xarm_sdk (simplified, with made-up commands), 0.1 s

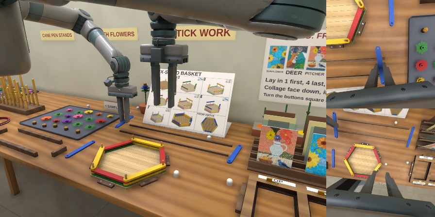R 435 -198 248, -1 0 -100, 40 -92 -1, 36. L 498 181 59, 0 0 -100, -48 88 0, 17. Base. Camera 50 -682 440, 59 74 -32, 78 -62 -1
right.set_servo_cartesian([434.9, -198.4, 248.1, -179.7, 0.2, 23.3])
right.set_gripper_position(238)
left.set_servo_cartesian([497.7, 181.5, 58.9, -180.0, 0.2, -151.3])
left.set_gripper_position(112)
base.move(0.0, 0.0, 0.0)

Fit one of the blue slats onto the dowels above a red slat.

right.set_servo_cartesian([470.6, -200.4, 207.2, -180.1, 0.2, 23.8])
left.set_servo_cartesian([457.7, 126.5, 90.0, -180.0, 0.2, -134.8])
left.set_gripper_position(0)
